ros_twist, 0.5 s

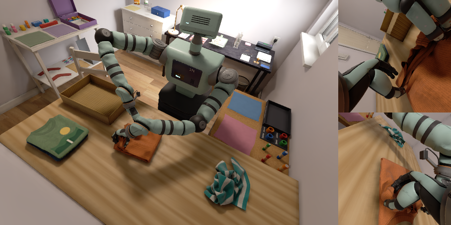R 444 -104 50, 0 1 -100, 44 90 1, 34, tips 12 16 105, 18 63 105, 3 63 105. L 588 -96 51, 31 0 -95, -7 100 -2, 35, tips 12 -16 104, 18 -63 105, 3 -63 105. Base. Camera 873 245 794, -62 -24 -75, -49 86 12

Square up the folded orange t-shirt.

right_twist: {linear: {x: -0.002, y: 0.038, z: 0.057}, angular: {x: -0.06, y: 0.01, z: 0.28}}
right_gripper: {position: 0.045}
right_thumb: {thumb_x: 0.000, thumb_y: -0.007, thumb_z: 0.000}
right_index: {index_x: 0.000, index_y: 0.006, index_z: 0.000}
right_middle: {middle_x: 0.000, middle_y: 0.007, middle_z: 0.000}
left_twist: {linear: {x: -0.008, y: 0.042, z: 0.057}, angular: {x: -0.07, y: 0.17, z: 0.05}}
left_gripper: {position: 0.045}
left_thumb: {thumb_x: 0.002, thumb_y: 0.005, thumb_z: 0.000}
left_index: {index_x: 0.000, index_y: -0.006, index_z: 0.000}
left_middle: {middle_x: 0.000, middle_y: -0.006, middle_z: 0.000}
cmd_vel: {linear: {x: 0.000, y: 0.000}, angular: {z: 0.000}}
